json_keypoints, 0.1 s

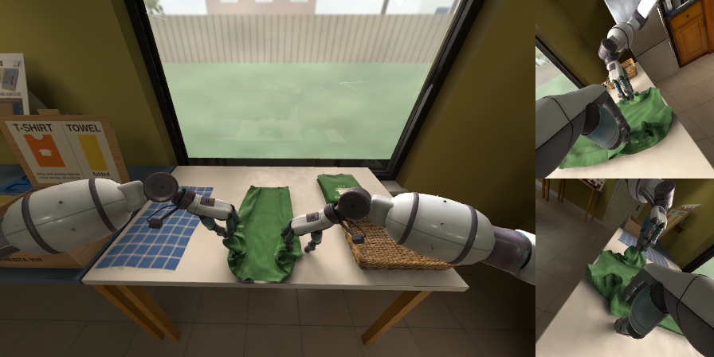R 612 -111 24, 1 10 -100, 16 98 10, 39, tips 21 28 154, 29 88 155, 6 88 154. L 618 132 87, 2 -21 -98, -13 97 -21, 0, tips 18 -48 153, 26 -64 155, 5 -61 155. Base. Head 0 35. Camera 232 0 581, 82 0 -57, 0 -100 0
{"right": {"points": [610.0, -122.4, 143.7, 606.8, -139.9, 21.3, 616.4, -81.5, 27.2], "thumb": [21.3, 28.2, 153.8], "index": [29.5, 87.9, 155.0], "middle": [5.5, 88.1, 154.4]}, "left": {"points": [616.2, 157.5, 204.2, 617.2, 141.8, 84.8, 619.8, 122.4, 89.0], "thumb": [18.3, -47.9, 153.3], "index": [25.6, -63.9, 154.9], "middle": [5.3, -61.3, 155.0]}, "base": [0.0, 0.0, 0.000], "head": [0.000, 0.609]}

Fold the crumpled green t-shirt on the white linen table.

{"right": {"points": [610.0, -120.5, 142.7, 607.4, -135.1, 20.9, 615.7, -84.6, 25.5], "thumb": [21.3, 34.2, 152.8], "index": [29.5, 81.9, 154.0], "middle": [5.5, 84.2, 154.4]}, "left": {"points": [616.3, 157.4, 204.2, 617.4, 141.8, 84.8, 620.0, 122.4, 89.0], "thumb": [24.5, -75.8, 142.0], "index": [29.0, -43.7, 146.2], "middle": [6.5, -51.2, 149.2]}, "base": [0.0, -0.1, 0.000]}
